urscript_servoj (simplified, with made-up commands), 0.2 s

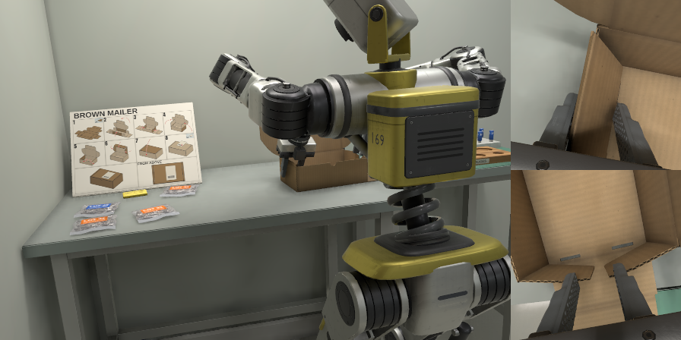R joints 104 38 -112 83 113 -70 -52, 516 -175 85, 0 21 -98, 100 1 1, 38. L joints 107 12 -124 90 81 -60 81, 530 59 40, 40 9 -91, 1 -100 -10, 39. Torso joints 337. Base. Camera -792 493 386, 95 -23 -23, -25 -97 -7
right: servoj([1.8165, 0.6624, -1.9593, 1.4413, 1.9656, -1.2289, -0.9092])
right: rq_move(168)
left: servoj([1.8613, 0.2165, -2.1636, 1.5765, 1.4050, -1.0478, 1.4219])
left: rq_move(164)
set_torso([0.337])
set_base([0.000, 0.000, 0.0000])

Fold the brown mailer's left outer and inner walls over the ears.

right: servoj([1.8096, 0.6570, -1.9631, 1.4392, 1.9636, -1.2256, -0.9090])
right: rq_move(166)
left: servoj([1.8548, 0.2263, -2.1927, 1.6000, 1.3515, -1.0425, 1.4570])
left: rq_move(170)
set_base([0.000, 0.000, 0.0002])
